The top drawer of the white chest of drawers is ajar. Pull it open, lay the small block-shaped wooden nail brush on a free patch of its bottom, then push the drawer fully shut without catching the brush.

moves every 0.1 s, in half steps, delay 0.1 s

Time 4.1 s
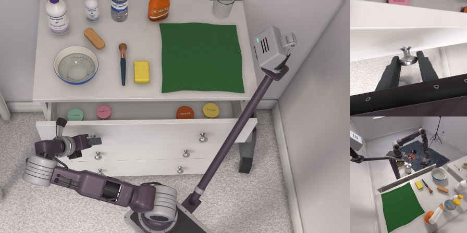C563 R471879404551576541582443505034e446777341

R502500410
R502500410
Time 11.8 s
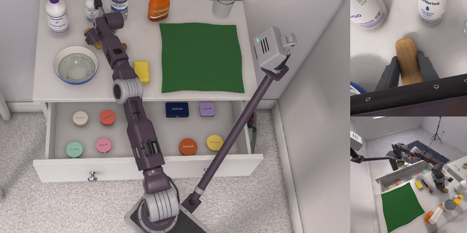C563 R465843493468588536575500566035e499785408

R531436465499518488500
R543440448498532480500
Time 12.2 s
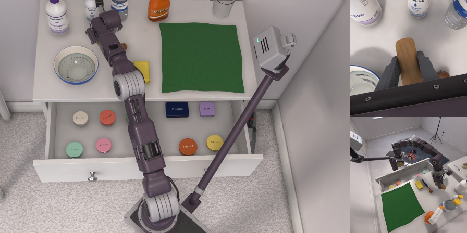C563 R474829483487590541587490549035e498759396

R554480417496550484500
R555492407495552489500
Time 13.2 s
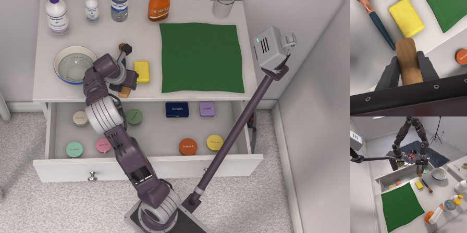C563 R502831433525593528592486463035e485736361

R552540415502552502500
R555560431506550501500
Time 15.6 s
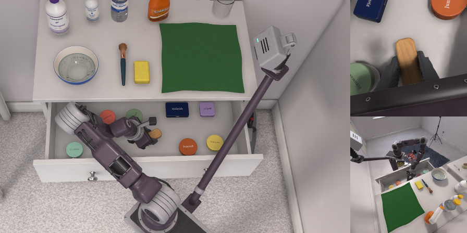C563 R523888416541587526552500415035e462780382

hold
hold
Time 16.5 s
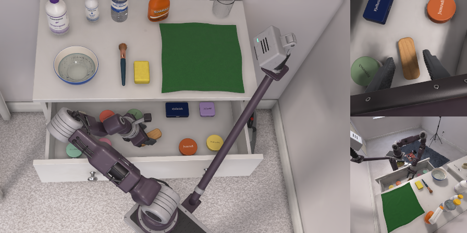C563 R518876413545586525553497416057e459773373

R450406457495492465500e446498352
R450410457496492461500e461508362
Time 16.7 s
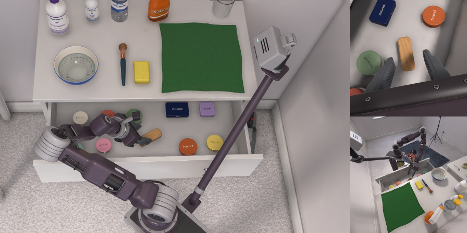C563 R512863408556579525555487418057e450770351

R446412455495492463494e476508375
R442420450491490467500e494494397
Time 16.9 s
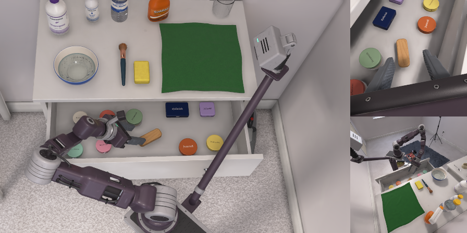C563 R506854403565572526556479420057e448770337

R435428444486490475482e508480416
R428444435477490486500
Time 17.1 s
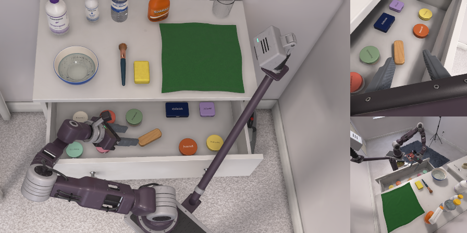C563 R501848399569568526556472422057e448770332

R422460428470490497467
R419478424465488509500
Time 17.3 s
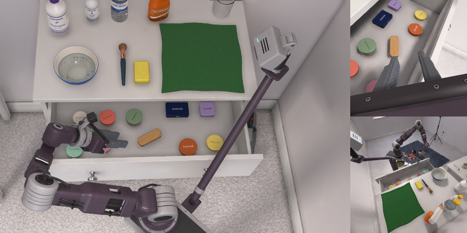C563 R491842390570569521559462429023e452762324

R415494420460490516485
R416508416460488522500
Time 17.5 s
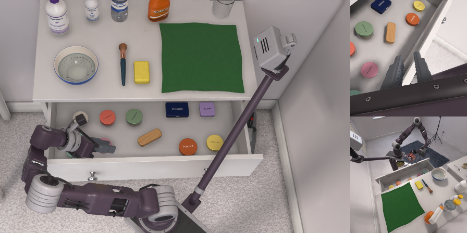C563 R483841382565575515565457437006e455756323

R422520414466484525494
R446544429488476521500e522480462
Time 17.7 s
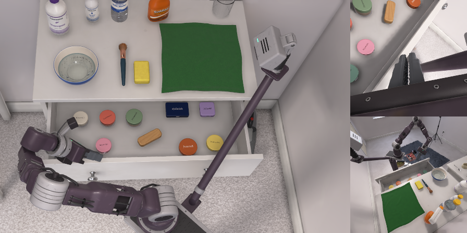C563 R476842375559580510570455444000e457754323

R473568445513470515500e514498437
R495582471527470511500e501520430
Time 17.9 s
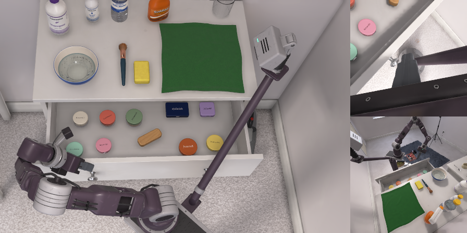C563 R471850367552584518579461453000e460752315

R505580494529476509500e489536445
R505564513522484506500e480536480
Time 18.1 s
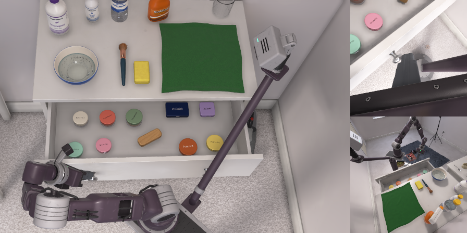C563 R472858366547582532584468457000e458756309

R500546522e479526510
R499524516502498502500e486514517
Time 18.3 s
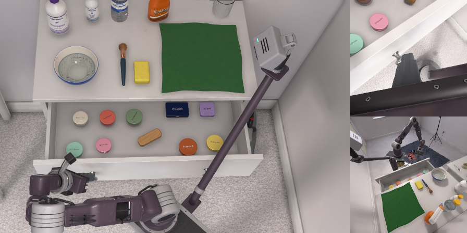C563 R472864368546581537586470458000e456760309

R499508506
hold
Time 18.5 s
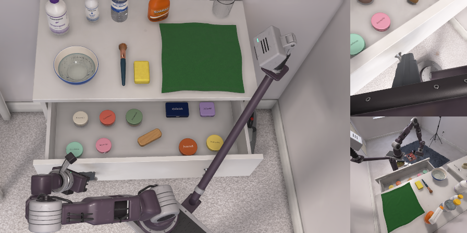C563 R472865369545581537586471458000e455760310

hold
R498500520e496498518
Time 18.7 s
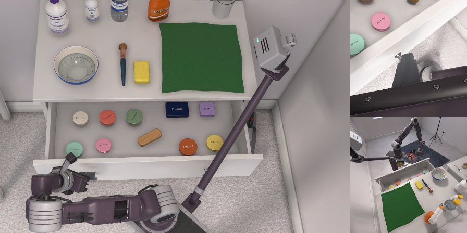C563 R472865369545581537586471459000e455760310

R496500540502500500500e491500533
R497500554508500501500e487510529
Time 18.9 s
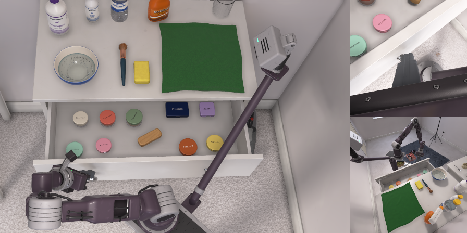C563 R471865373545581537586471458000e454760314

R496500564514498501500
R496500582520500502500
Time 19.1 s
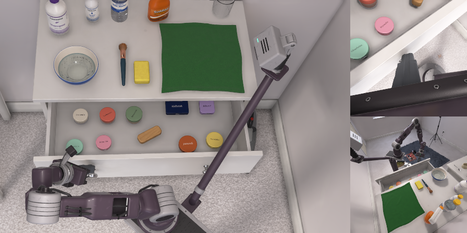C563 R471865379545580541586473457000e453762316

R495500594526500500500
R494498606530500501500
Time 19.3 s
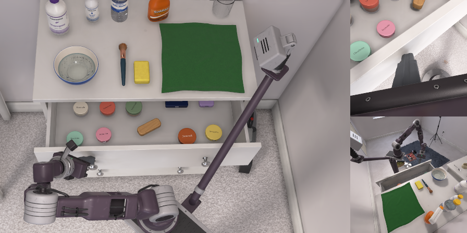C563 R471865386544577545586476456000e451764316

R494498608530500503500
R492498610532498503500
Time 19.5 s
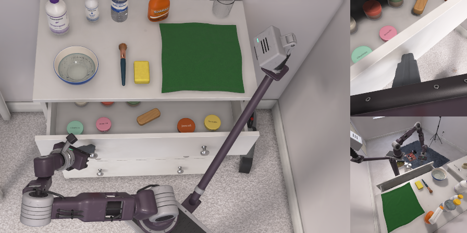C563 R470865397544572553586481453000e448771317

R492498608530498501500
R493498598522500502500
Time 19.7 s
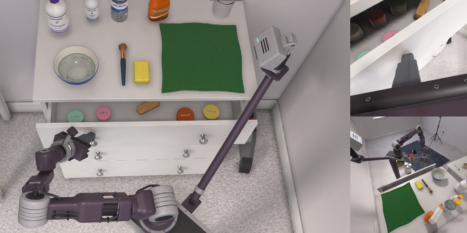C563 R470865409544566561587487452000e445780319

R494498586514500501500
R496498568
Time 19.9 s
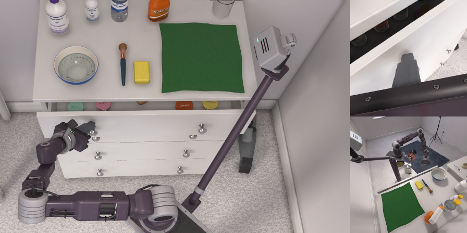C563 R469865421544561566586491450000e442789325

R497498554
R498500540
